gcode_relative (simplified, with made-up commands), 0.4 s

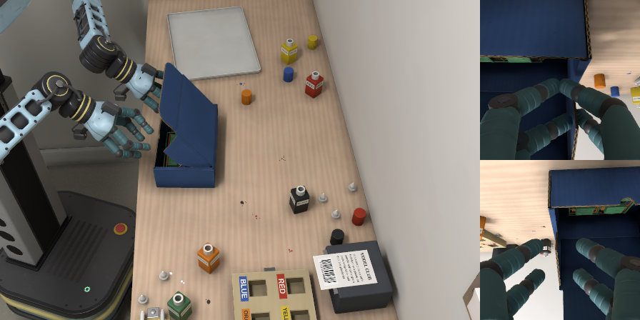R 399 -44 971, 72 22 -66, -28 96 1, 32, tips 18 -24 131, 19 24 131, -19 22 131, -19 -25 131. L 398 144 923, 72 22 -66, -30 95 -1, 0, tips 19 6 131, 19 -7 130, -19 6 122, -19 22 132. Base. Camera 869 -771 1903, -20 61 -77, 95 31 0

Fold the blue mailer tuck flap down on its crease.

T1 G91 G1 X-7.0 Y5.0 Z20.5 A-7.9 B-0.2 C8.7 S31.8
T2 G91 G1 X-0.1 Y-0.4 Z0.1
